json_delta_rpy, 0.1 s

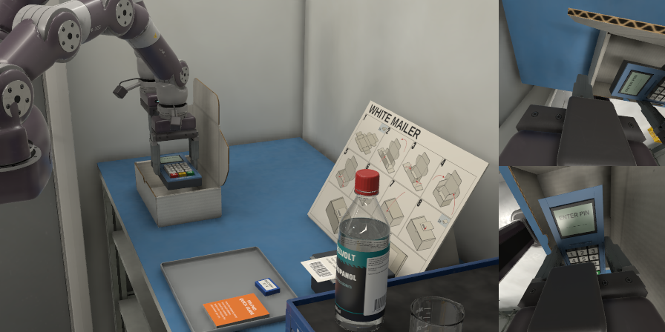R 442 155 884, -1 -2 -100, 100 0 -1, 80. L 435 319 907, 1 1 -100, 2 -100 -1, 0. Base. Camera 71 -1364 1494, 32 87 -37, 94 -35 -1

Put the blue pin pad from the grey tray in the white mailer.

{"right": {"position": {"x": -0.8, "y": 2.9, "z": -17.7}, "grip": 0.70}}
